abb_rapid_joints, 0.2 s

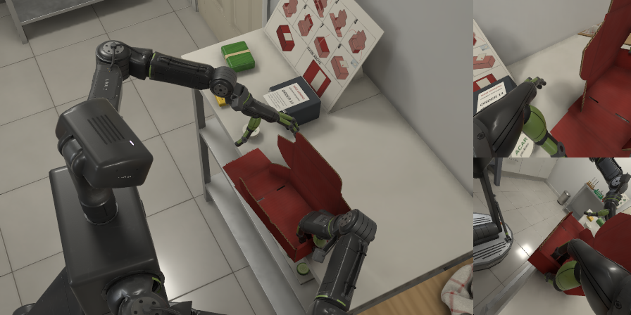R joints 74 25 -77 75 109 -77 -69, 479 -39 885, 0 0 -100, -41 91 0, 8, tips 15 34 124, 23 59 124, 3 55 123, -11 43 56, -22 42 51. L joints 71 76 -81 106 90 -40 27, 484 285 909, -7 -41 -91, -99 15 1, 96, tips 15 36 106, 21 -130 107, 4 -130 109, -13 -131 104, -31 -125 84. Torso joints 396. Base. Camera 89 -696 2244, 18 58 -80, 95 -32 -2
T_ROB_R: MoveAbsJ [74.1,25.0,-77.4,75.3,108.7,-77.1,-68.7], vmax, fine, tool0;
T_ROB_R: g_MoveTo 8.1;
T_ROB_R: Set_thumb [15.4,34.2,124.1];
T_ROB_R: Set_index [22.5,59.0,124.4];
T_ROB_R: Set_middle [3.0,55.5,122.7];
T_ROB_R: Set_ring [-10.6,43.1,55.8];
T_ROB_R: Set_little [-22.3,42.0,50.8];
T_ROB_L: MoveAbsJ [71.2,75.6,-81.3,105.9,90.2,-39.5,26.5], vmax, fine, tool0;
T_ROB_L: g_MoveTo 96.0;
T_ROB_L: Set_thumb [14.8,36.1,106.1];
T_ROB_L: Set_index [21.3,-129.7,107.3];
T_ROB_L: Set_middle [3.9,-129.9,108.6];
T_ROB_L: Set_ring [-12.8,-130.8,104.5];
T_ROB_L: Set_little [-30.8,-124.6,84.0];
Set_torso [395.8];
Set_base [0.0,0.0,0.0];

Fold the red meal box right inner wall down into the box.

T_ROB_R: MoveAbsJ [74.2,25.0,-77.3,75.5,108.8,-77.1,-68.3], vmax, fine, tool0;
T_ROB_R: g_MoveTo 32.9;
T_ROB_R: Set_thumb [15.4,16.7,123.1];
T_ROB_R: Set_index [22.0,77.7,125.4];
T_ROB_R: Set_middle [3.0,73.1,124.2];
T_ROB_R: Set_ring [-10.6,42.6,59.3];
T_ROB_R: Set_little [-21.8,40.0,52.8];
T_ROB_L: MoveAbsJ [74.4,74.6,-86.4,105.4,89.7,-37.7,28.2], vmax, fine, tool0;
T_ROB_L: Set_thumb [14.8,36.0,106.9];
T_ROB_L: Set_index [21.3,-129.9,107.2];
T_ROB_L: Set_middle [3.9,-129.2,108.7];
T_ROB_L: Set_ring [-12.7,-130.3,104.9];
T_ROB_L: Set_little [-30.9,-125.0,83.4];
Set_base [-0.2,0.0,0.0];
